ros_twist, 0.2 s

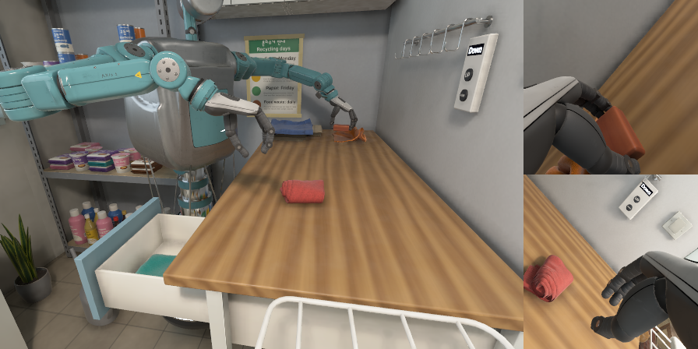R 506 -260 1007, 22 16 -96, 79 55 27, 28, tips 15 25 124, 21 68 126, 5 68 126. L 466 509 923, 0 0 -100, -98 -21 0, 65, tips 16 -4 125, 21 -84 125, 4 -84 125. Base. Camera 832 -726 1163, -52 78 -36, 84 55 -2

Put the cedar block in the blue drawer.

right_twist: {linear: {x: 0.000, y: 0.000, z: 0.000}, angular: {x: 0.00, y: 0.00, z: 0.00}}
right_gripper: {position: 0.028}
right_thumb: {thumb_x: 0.000, thumb_y: 0.000, thumb_z: 0.000}
right_index: {index_x: 0.000, index_y: 0.000, index_z: 0.000}
right_middle: {middle_x: 0.000, middle_y: 0.000, middle_z: 0.000}
left_twist: {linear: {x: 0.014, y: -0.055, z: 0.041}, angular: {x: 0.00, y: 0.00, z: 0.10}}
left_gripper: {position: 0.050}
left_thumb: {thumb_x: 0.000, thumb_y: 0.000, thumb_z: 0.000}
left_index: {index_x: 0.000, index_y: 0.000, index_z: 0.000}
left_middle: {middle_x: 0.000, middle_y: 0.000, middle_z: 0.000}
cmd_vel: {linear: {x: 0.000, y: 0.000}, angular: {z: 0.00}}
